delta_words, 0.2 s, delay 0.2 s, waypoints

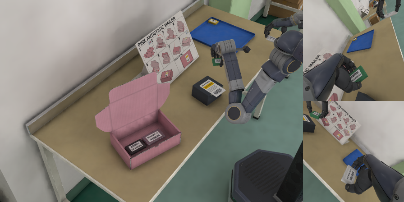R 684 1068 1627, -19 98 7, -90 -21 37, 55, tips 15 8 124, 21 78 126, 4 78 125, -12 71 122, -28 73 109. L 365 1068 1421, 1 98 21, -4 21 -98, 35, tips 15 -11 125, 21 -61 126, 4 -60 126, -12 -59 122, -27 -57 110. Base. Camera 1241, 0 69 72, 100 -1 0

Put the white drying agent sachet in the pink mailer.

R down 1 away 1 close 14t501519498i500490499m499493499l500500500 L right 0 cw 1 close 15t500478497i500510497m501505498r500503499l500500500 B463550501
